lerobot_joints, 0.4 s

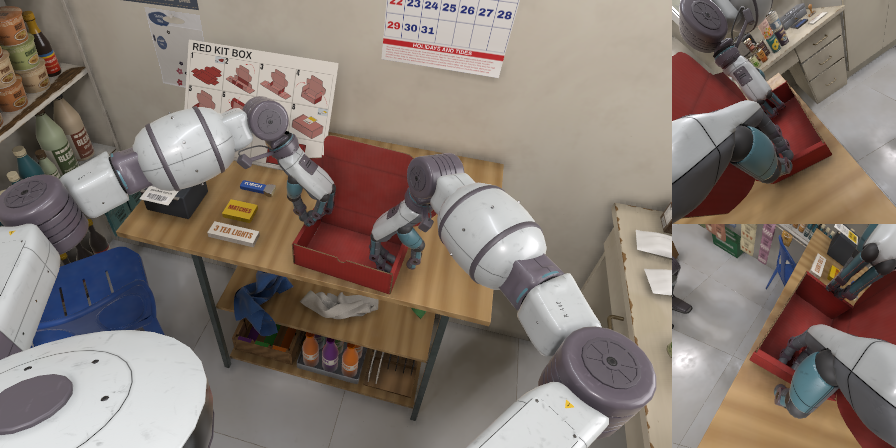R joints 124 42 -89 84 100 -79 -44, 807 -212 852, -3 -36 -93, 9 93 -37, 33, tips 24 41 148, 38 93 152, 6 94 153. L joints 121 29 -79 76 108 -75 -48, 830 20 906, 1 8 -100, 5 100 8, 0, tips 21 -47 153, 31 -61 153, 7 -59 151. Torso joints 298. Base. Camera 75 -253 1720, 67 18 -72, 28 -96 2
{"right_j1.pos": 124.0, "right_j2.pos": 42.1, "right_j3.pos": -88.6, "right_j4.pos": 83.6, "right_j5.pos": 99.8, "right_j6.pos": -79.2, "right_j7.pos": -44.2, "right_grip.pos": 27, "right_thumb_x.pos": 24.1, "right_thumb_y.pos": 40.7, "right_thumb_z.pos": 148.1, "right_index_x.pos": 37.9, "right_index_y.pos": 93.3, "right_index_z.pos": 151.8, "right_middle_x.pos": 5.6, "right_middle_y.pos": 94.1, "right_middle_z.pos": 153.0, "left_j1.pos": 121.2, "left_j2.pos": 28.7, "left_j3.pos": -79.3, "left_j4.pos": 76.0, "left_j5.pos": 107.9, "left_j6.pos": -75.1, "left_j7.pos": -47.6, "left_grip.pos": 0, "left_thumb_x.pos": 20.5, "left_thumb_y.pos": -46.8, "left_thumb_z.pos": 152.8, "left_index_x.pos": 30.6, "left_index_y.pos": -61.1, "left_index_z.pos": 153.0, "left_middle_x.pos": 6.6, "left_middle_y.pos": -59.1, "left_middle_z.pos": 151.4, "t1.pos": 298.1, "forward.pos": 0.0, "left.pos": 0.0, "turn_left.pos": 0.0}

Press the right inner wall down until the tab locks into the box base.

{"right_j1.pos": 124.6, "right_j2.pos": 41.8, "right_j3.pos": -89.7, "right_j4.pos": 83.2, "right_j5.pos": 100.1, "right_j6.pos": -79.2, "right_j7.pos": -44.2, "right_grip.pos": 30, "right_thumb_x.pos": 23.8, "right_thumb_y.pos": 41.1, "right_thumb_z.pos": 148.0, "right_index_x.pos": 36.1, "right_index_y.pos": 95.2, "right_index_z.pos": 154.5, "right_middle_x.pos": 7.2, "right_middle_y.pos": 97.1, "right_middle_z.pos": 149.7, "left_j1.pos": 120.5, "left_j2.pos": 28.5, "left_j3.pos": -79.7, "left_j4.pos": 75.4, "left_j5.pos": 107.8, "left_j6.pos": -74.9, "left_j7.pos": -48.2, "left_grip.pos": 0, "left_thumb_x.pos": 20.6, "left_thumb_y.pos": -49.7, "left_thumb_z.pos": 152.1, "left_index_x.pos": 31.1, "left_index_y.pos": -64.5, "left_index_z.pos": 154.3, "left_middle_x.pos": 5.4, "left_middle_y.pos": -62.9, "left_middle_z.pos": 153.5, "t1.pos": 297.7, "forward.pos": -0.1, "left.pos": -0.1, "turn_left.pos": 0.0}
